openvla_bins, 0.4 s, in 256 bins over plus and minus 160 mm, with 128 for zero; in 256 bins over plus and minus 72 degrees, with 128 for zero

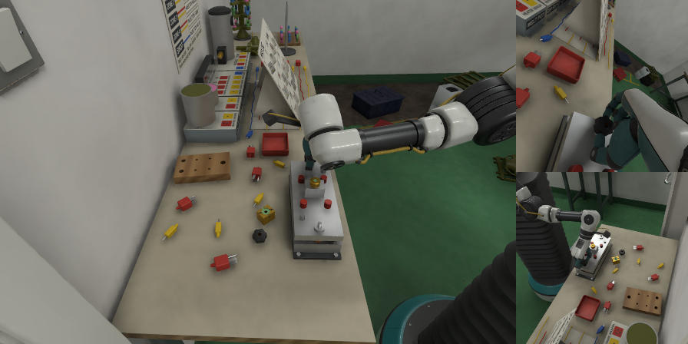R 137 -27 722, 3 74 67, 29 -65 71, 16, tips 16 26 106, 17 68 107, 6 45 63, -10 43 55, -22 42 50. Base. Camera 550, -4 -74 -67

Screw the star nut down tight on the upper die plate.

128 127 129 125 77 83 68 127 120 129 127 134 129 128 128 132 128 127 131 128 127 130 128 128 128
